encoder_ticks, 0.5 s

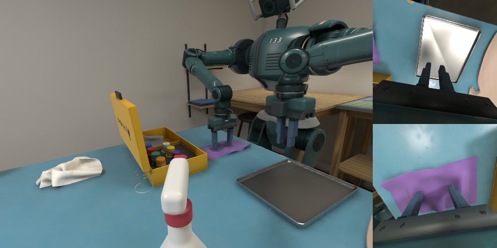R joints 92 1 -117 94 -90 62 -1, 370 54 22, 1 1 -100, 100 7 1, 62. L joints 111 77 -120 126 -92 80 -129, 350 325 126, 0 1 -100, -5 100 1, 20. Torso joints 451. Base. Camera 792 668 338, -38 -88 -29, -91 41 -6
3093,2055,714,3113,1023,2759,2031,62,3310,2922,687,3476,998,2961,577,20,451,0,0,2048

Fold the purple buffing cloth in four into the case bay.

3111,2062,729,3127,1037,2773,2030,94,3310,2922,687,3476,998,2961,577,20,451,0,0,2048
